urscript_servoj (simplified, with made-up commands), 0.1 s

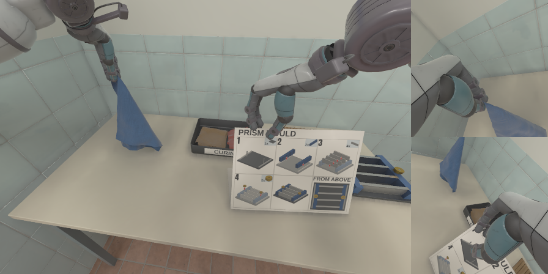R joints 133 60 -89 133 86 -66 39, 554 -106 342, -1 0 -100, 78 63 0, 26, tips 22 34 153, 30 81 154, 6 81 154. L joints 131 64 -86 112 62 -93 73, 730 371 399, 9 5 -99, -87 -49 -10, 0, tips 20 -50 154, 33 -61 155, 6 -62 155. Torso joints 460. Base. Head 6 40. Camera 211 8 588, 76 7 -64, 10 -100 0
right: servoj([2.3219, 1.0437, -1.5522, 2.3157, 1.5009, -1.1516, 0.6780])
right: rq_move(199)
right: set_thumb([0.022, 0.034, 0.153])
right: set_index([0.030, 0.081, 0.154])
right: set_middle([0.006, 0.081, 0.154])
left: servoj([2.2927, 1.1151, -1.5092, 1.9548, 1.0734, -1.6274, 1.2714])
left: rq_move(255)
left: set_thumb([0.020, -0.050, 0.154])
left: set_index([0.033, -0.061, 0.155])
left: set_middle([0.006, -0.062, 0.155])
set_torso([0.460])
set_base([0.000, 0.000, 0.0000])
set_head([0.0978, 0.6994])

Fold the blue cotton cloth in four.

right: rq_move(198)
right: set_thumb([0.022, 0.035, 0.153])
right: set_middle([0.006, 0.082, 0.155])
left: servoj([2.3194, 1.0756, -1.4716, 1.9459, 1.1635, -1.6871, 1.2521])
left: rq_move(254)
left: set_thumb([0.024, -0.079, 0.142])
left: set_index([0.028, -0.044, 0.146])
left: set_middle([0.007, -0.052, 0.150])
